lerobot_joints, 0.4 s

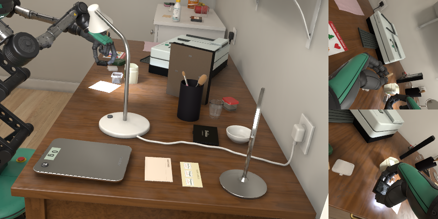R joints 49 1 -62 95 2 -98 63, 483 92 72, 0 -4 -100, 100 -4 0, 37, tips 15 20 124, 24 72 125, 5 71 125, -10 43 56, -22 42 51. L joints -29 44 8 128 5 -9 139, 465 247 138, 63 -78 -2, -74 -61 30, 0, tips 14 -41 124, 24 -52 125, 6 -54 126, -11 -43 56, -22 -42 51. Torso joints 220. Base. Camera 737 -1382 529, 1 91 -41, 100 3 9
{"right_j1.pos": 49.5, "right_j2.pos": 1.2, "right_j3.pos": -61.9, "right_j4.pos": 94.6, "right_j5.pos": 2.2, "right_j6.pos": -98.3, "right_j7.pos": 62.5, "right_grip.pos": 38, "right_thumb_x.pos": 14.9, "right_thumb_y.pos": 19.9, "right_thumb_z.pos": 124.3, "right_index_x.pos": 24.2, "right_index_y.pos": 72.0, "right_index_z.pos": 125.5, "right_middle_x.pos": 5.4, "right_middle_y.pos": 71.2, "right_middle_z.pos": 124.8, "right_ring_x.pos": -10.2, "right_ring_y.pos": 42.7, "right_ring_z.pos": 55.7, "right_little_x.pos": -22.1, "right_little_y.pos": 42.0, "right_little_z.pos": 50.6, "left_j1.pos": -29.2, "left_j2.pos": 43.8, "left_j3.pos": 8.3, "left_j4.pos": 128.0, "left_j5.pos": 4.5, "left_j6.pos": -8.9, "left_j7.pos": 138.8, "left_grip.pos": 0, "left_thumb_x.pos": 13.5, "left_thumb_y.pos": -41.5, "left_thumb_z.pos": 124.2, "left_index_x.pos": 23.6, "left_index_y.pos": -52.1, "left_index_z.pos": 124.7, "left_middle_x.pos": 5.7, "left_middle_y.pos": -54.3, "left_middle_z.pos": 125.8, "left_ring_x.pos": -10.6, "left_ring_y.pos": -42.9, "left_ring_z.pos": 56.2, "left_little_x.pos": -22.0, "left_little_y.pos": -41.7, "left_little_z.pos": 50.6, "t1.pos": 219.9, "forward.pos": 0.0, "left.pos": 0.0, "turn_left.pos": 0.0}

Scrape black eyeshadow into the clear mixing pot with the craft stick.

{"right_j1.pos": 50.0, "right_j2.pos": 1.3, "right_j3.pos": -61.9, "right_j4.pos": 95.1, "right_j5.pos": 2.8, "right_j6.pos": -99.0, "right_j7.pos": 62.6, "right_grip.pos": 23, "right_thumb_x.pos": 16.9, "right_thumb_y.pos": 41.0, "right_thumb_z.pos": 119.2, "right_index_x.pos": 22.8, "right_index_y.pos": 61.6, "right_index_z.pos": 122.7, "right_middle_x.pos": 5.2, "right_middle_y.pos": 61.5, "right_middle_z.pos": 121.3, "right_ring_x.pos": -10.7, "right_ring_y.pos": 42.2, "right_ring_z.pos": 56.4, "right_little_x.pos": -21.7, "right_little_y.pos": 42.0, "right_little_z.pos": 50.4, "left_j1.pos": -32.8, "left_j2.pos": 49.4, "left_j3.pos": 10.6, "left_j4.pos": 126.7, "left_j5.pos": 5.2, "left_j6.pos": -0.9, "left_j7.pos": 138.0, "left_grip.pos": 0, "left_thumb_x.pos": 16.5, "left_thumb_y.pos": -59.5, "left_thumb_z.pos": 117.2, "left_index_x.pos": 21.1, "left_index_y.pos": -43.9, "left_index_z.pos": 121.3, "left_middle_x.pos": 5.3, "left_middle_y.pos": -45.7, "left_middle_z.pos": 121.8, "left_ring_x.pos": -10.8, "left_ring_y.pos": -43.2, "left_ring_z.pos": 56.1, "left_little_x.pos": -21.7, "left_little_y.pos": -41.7, "left_little_z.pos": 50.6, "t1.pos": 219.5, "forward.pos": 0.0, "left.pos": 0.0, "turn_left.pos": 0.0}
